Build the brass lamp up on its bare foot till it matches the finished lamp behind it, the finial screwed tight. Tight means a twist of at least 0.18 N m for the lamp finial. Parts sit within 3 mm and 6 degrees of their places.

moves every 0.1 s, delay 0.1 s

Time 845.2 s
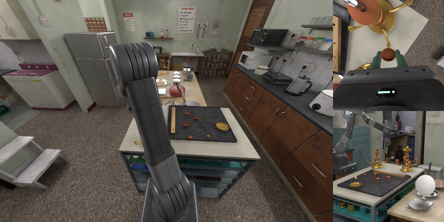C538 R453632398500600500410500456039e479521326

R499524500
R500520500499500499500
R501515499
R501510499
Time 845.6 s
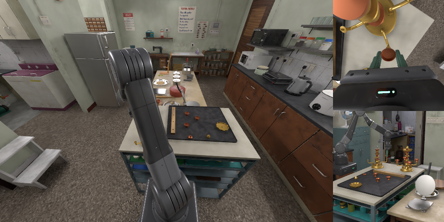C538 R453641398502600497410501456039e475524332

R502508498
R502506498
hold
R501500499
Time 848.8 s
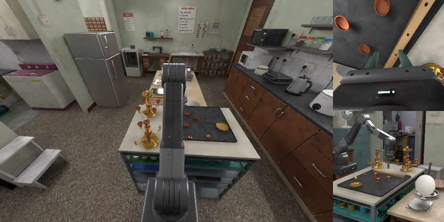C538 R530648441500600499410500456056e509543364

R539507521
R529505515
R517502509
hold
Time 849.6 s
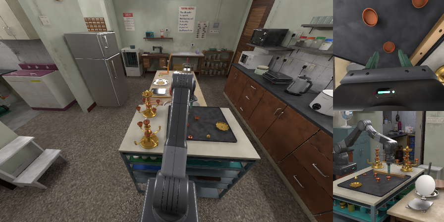C538 R549651452500600500410500456056e519555372

hold
R498499499
hold
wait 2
R500512498
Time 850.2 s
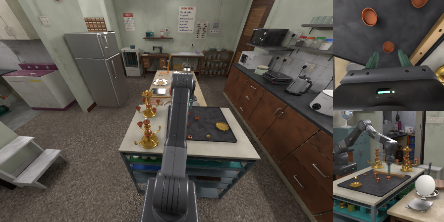C538 R548651452500600500410500456056e518555372

R499524498501500500500
R499526499
R500521499
R500517499
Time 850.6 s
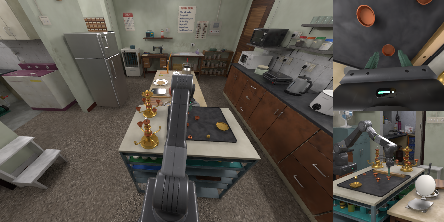C538 R548659451500600500410500456056e519557374

R500512499
R499506499
hold
R500499499
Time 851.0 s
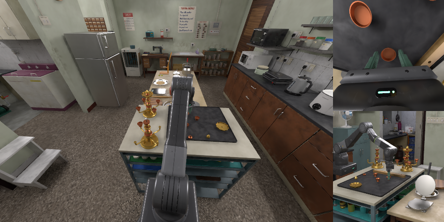C538 R548665451500600500410500456056e519560376

R500499499500500500460
R500499499500500500460
R500499499500500500460
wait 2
R499499499500500500460
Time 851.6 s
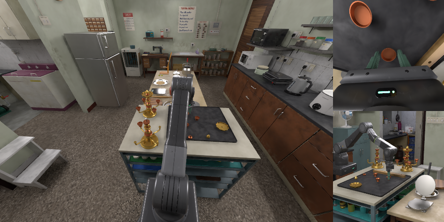C538 R548665451500600500410500456040e519560376

hold
hold
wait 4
R500483499
R499467499
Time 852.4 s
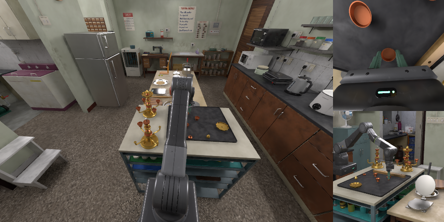C538 R548665451500600500410500456040e519560376

R496456495
R491455490
R481462481
R471474472
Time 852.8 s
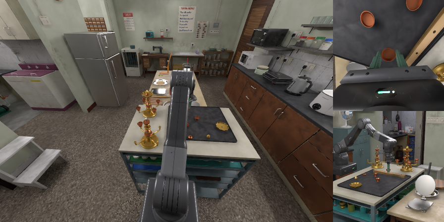C538 R545647449500600501410500456040e517551370

R465484467
R464489465
R463492465
R463492465
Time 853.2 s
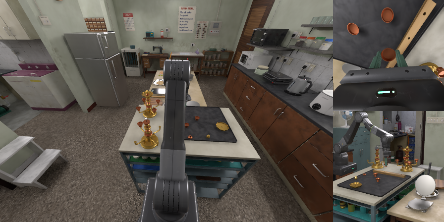C538 R531640435500600501410500456040e510537358

R463491465
R464491464
R464492464
R464492465
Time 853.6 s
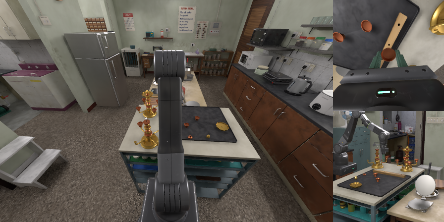C538 R515637420500600501410500456040e502527345

R464492465
R464492465
R464492465
R467492467
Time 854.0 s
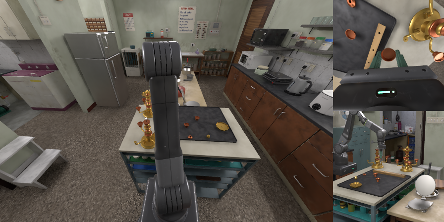C538 R499634405500600500410500456040e497520332

R474493474
R483495482
R492498491
hold
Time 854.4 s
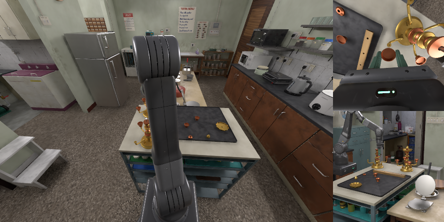C538 R489631396500600500410500456040e494517323

R500500499
hold
R500501499
R500511500499500501500
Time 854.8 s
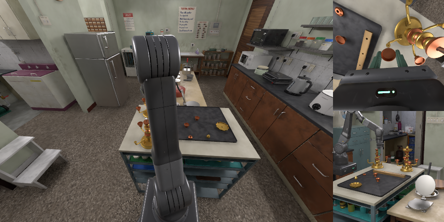C538 R488632395500600500410500456040e494516322

R501521500497500502500
R501523500498500502500
R501519500
R501515499
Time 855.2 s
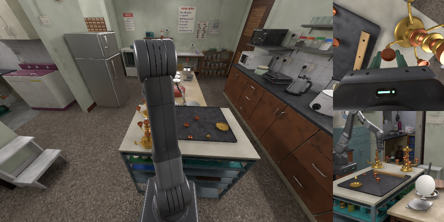C538 R488640395498600497410497456040e493519328

R500511499
R500508499
R500506498
R500503498
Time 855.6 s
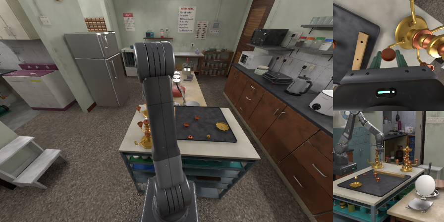C538 R488645396498600498410497456040e492520331

hold
hold
R500500498499500500517
hold
hold
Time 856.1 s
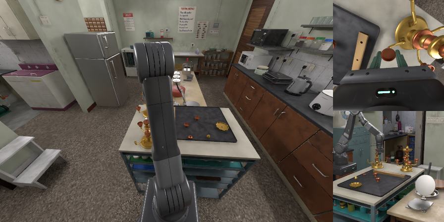C538 R488645395498600497410497456040e491521332

hold
hold
R500500499
R503490501501500500500
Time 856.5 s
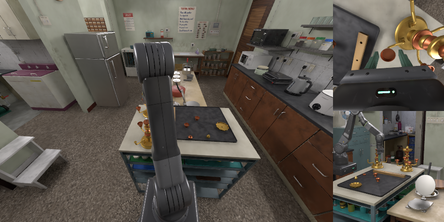C538 R488645395498600497410497456057e491521332

R506474503502500498500
R517470507
R533482515501500498500
R546496522
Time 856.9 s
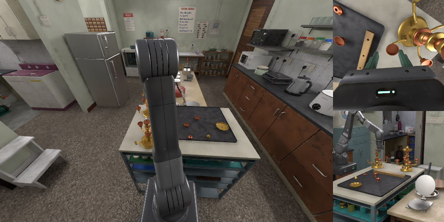C538 R494636398500600499410499456057e494519328

R549505525
R549510524
R548511523
R548511524
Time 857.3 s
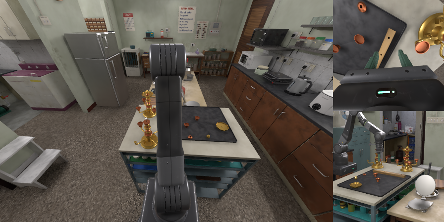C538 R515639408500600499410500456057e501522336

R549511524
R549511523501500500500
R548510523
R548510523
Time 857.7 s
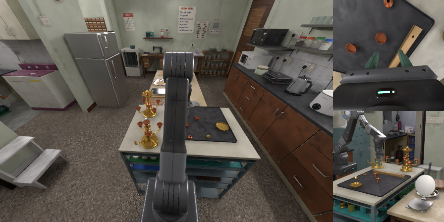C538 R536644419500600499410499456057e510529348

R548511523
R548511523
R547510523
R541509520
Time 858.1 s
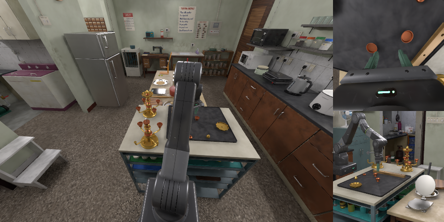C538 R557649429500600499410499456057e521539358

R531506515
R518503508
R507501502501500499500
R500499500
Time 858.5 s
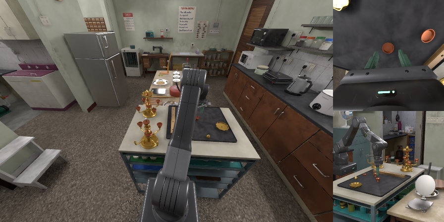C538 R569652435500600499410499456057e529548364

hold
hold
R499511500
R498523501
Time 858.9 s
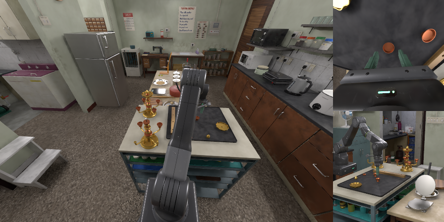C538 R569652435501600500410500456057e529548364

R498526501
R499521500
R500517499
R500513498
